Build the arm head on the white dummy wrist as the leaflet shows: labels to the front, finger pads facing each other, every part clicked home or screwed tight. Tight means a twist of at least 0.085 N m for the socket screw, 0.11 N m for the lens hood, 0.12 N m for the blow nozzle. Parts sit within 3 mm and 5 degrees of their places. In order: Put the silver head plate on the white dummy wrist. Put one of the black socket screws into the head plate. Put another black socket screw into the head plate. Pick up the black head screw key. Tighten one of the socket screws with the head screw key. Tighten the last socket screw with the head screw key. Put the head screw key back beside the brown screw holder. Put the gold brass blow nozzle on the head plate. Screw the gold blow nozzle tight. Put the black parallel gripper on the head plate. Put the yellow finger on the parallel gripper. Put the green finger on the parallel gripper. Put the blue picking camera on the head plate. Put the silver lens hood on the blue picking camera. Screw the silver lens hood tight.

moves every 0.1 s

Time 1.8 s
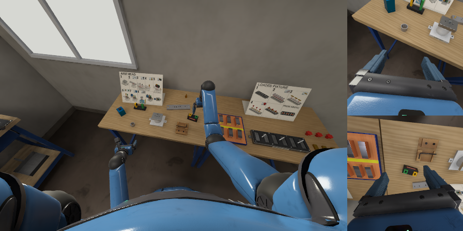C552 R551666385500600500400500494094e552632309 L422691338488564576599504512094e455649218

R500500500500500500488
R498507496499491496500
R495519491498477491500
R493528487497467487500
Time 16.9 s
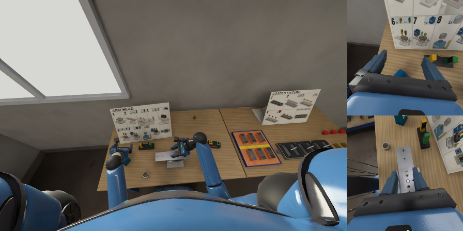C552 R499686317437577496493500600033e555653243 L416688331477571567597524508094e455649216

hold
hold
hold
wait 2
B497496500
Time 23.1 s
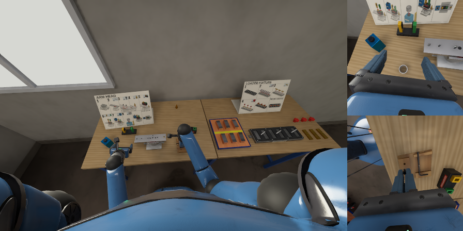C552 R516698335500600501493499600008e548652263 L416688331477571567597524508094e455649216

R472467507
R457484511
R449495514
R447499514
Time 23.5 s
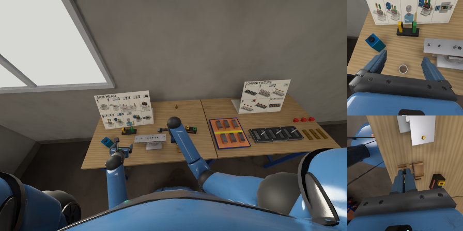C552 R502689339500600500493500600008e539649273 L416688331477571567597524508094e455649216

R448500513
R448499513
R448499514
R449500514
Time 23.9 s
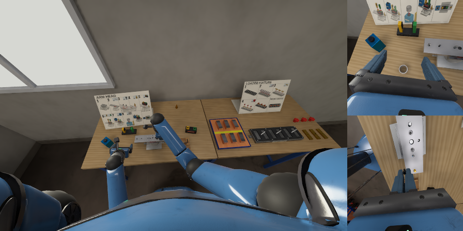C552 R476689345501600500493500600008e526642284 L416688331477571567597524508094e455649216

R450501513
R455503512
R471508508
R489513503
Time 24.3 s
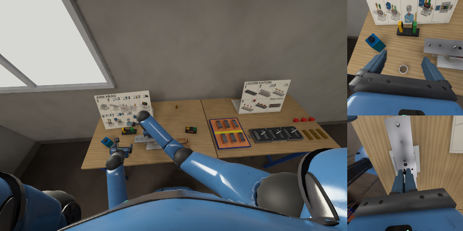C552 R459690350501600500493500600008e513632292 L416688331477571567597524508094e456649216

R499511501
R501506500
R501503500
R500502500
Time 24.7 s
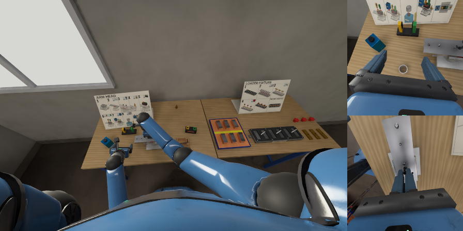C552 R458694351500600500493500600008e513632292 L416688331477571567597524508094e455649216

hold
hold
hold
hold
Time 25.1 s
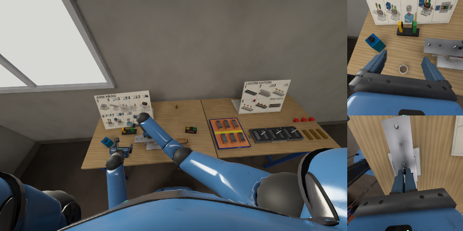C552 R458694350500600500493500600008e513632292 L416688331477571567597524508094e456649216

hold
R500501501
R499502502500501499500
R499505501
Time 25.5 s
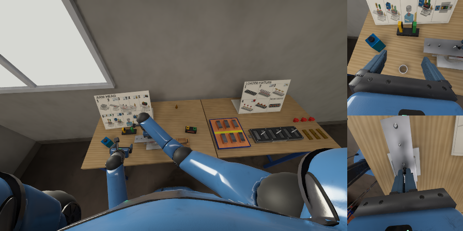C552 R458695351501600500494500600008e512631293 L416688331477571567597524508094e455649216

R499507500
R500507500
R501506500
R501506500
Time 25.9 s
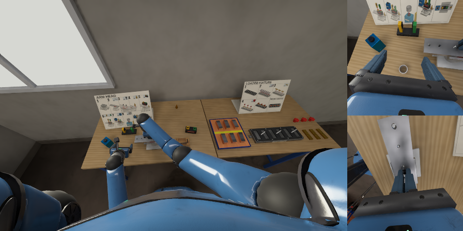C552 R457697351501600501494499600008e512631293 L416688331477571567597524508094e455649216

R501508499
R501509499
hold
hold
